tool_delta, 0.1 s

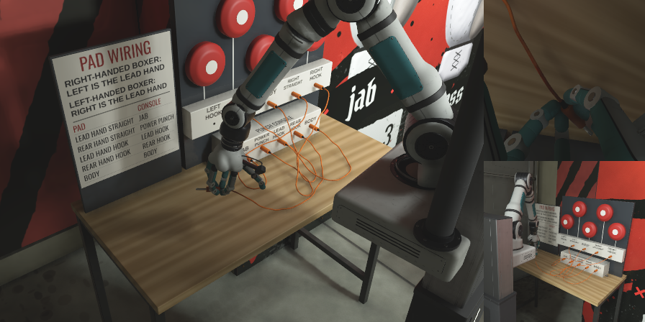R -52 818 1070, -19 98 3, -97 -19 -15, 88, tips 0 -119 127, 12 -4 147, 12 13 146, -14 13 146, -12 -4 146. Base. Camera 942, 0 56 83, 100 -1 0

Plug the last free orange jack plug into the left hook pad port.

R458497470494493529485t500500500i500500500m485499495r515499495l499500500 B500500500
